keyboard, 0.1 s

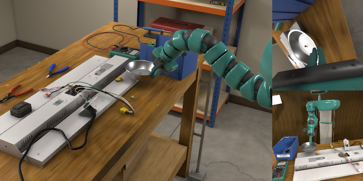R 97 739 1455, -39 85 36, 63 53 -57, 6. Camera 808, 2 49 87, 100 -3 0

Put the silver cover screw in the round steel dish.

> d8 f2 s12 x6
